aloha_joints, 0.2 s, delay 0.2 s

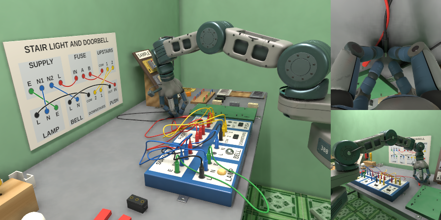R joints 39 12 68 45 36 67 26, 431 -558 25, -22 -10 -97, -33 -93 17, 21, tips 0 -20 157, 20 0 157, 0 20 157, -20 0 158. Torso joints 573. Base. Camera 651 449 396, -16 -93 -33, -98 18 -5
[0.676, 0.202, 1.183, 0.783, 0.636, 1.171, 0.461, 0.13, 0.000, -0.020, 0.157, 0.020, 0.000, 0.157, 0.000, 0.020, 0.157, -0.020, 0.000, 0.158, 0.573, 0.000, 0.000, 0.000]

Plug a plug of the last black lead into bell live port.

[0.648, 0.209, 1.163, 0.815, 0.607, 1.148, 0.431, 0.06, 0.000, -0.014, 0.155, 0.011, 0.000, 0.153, 0.000, 0.011, 0.153, -0.010, 0.000, 0.153, 0.573, 0.000, 0.000, 0.000]
